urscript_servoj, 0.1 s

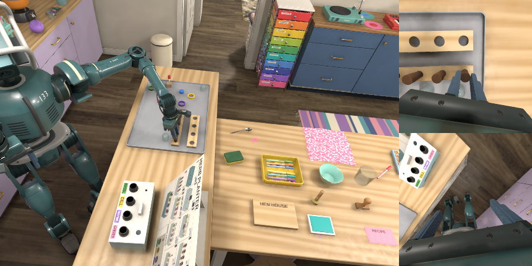R joints 140 39 -109 102 -50 97 -121, 383 -165 378, 0 0 -100, 0 -100 0, 110. L joints 86 90 -100 106 -102 68 42, 391 491 67, 18 8 -98, 39 -92 0, 21. Torso joints 413. Base. Camera 1055 -180 1084, -42 55 -72, 74 66 7
servoj([2.4458, 0.6854, -1.9003, 1.7838, -0.8770, 1.6911, -2.1129]) # right
rq_move(0) # right
servoj([1.5046, 1.5752, -1.7514, 1.8570, -1.7773, 1.1813, 0.7313]) # left
rq_move(206) # left
set_torso([0.413])
set_base([0.000, 0.000, 0.0000])

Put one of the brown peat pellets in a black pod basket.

servoj([1.5295, 1.5856, -1.7120, 1.8745, -1.7582, 1.2416, 0.7214]) # left
rq_move(210) # left
set_base([0.000, 0.000, 0.0005])
